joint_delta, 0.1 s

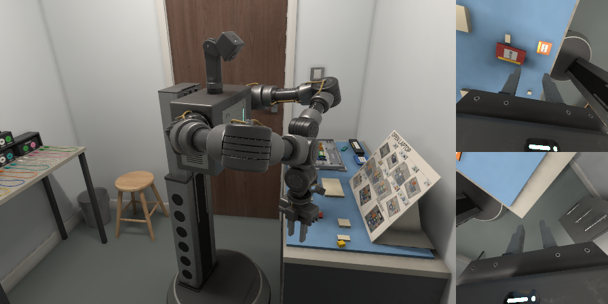R joints 109 37 -117 121 -69 4 103, 454 -259 904, 0 0 -100, 93 -36 0, 31. L joints 101 -4 -109 108 -68 5 126, 408 -8 876, 0 0 -100, -97 -26 0, 45. Torso joints 698. Base. Camera 597 -988 1509, -41 82 -40, 90 44 -4

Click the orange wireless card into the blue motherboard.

R501500500500500501501500 L491446507443495511507500 B500500500
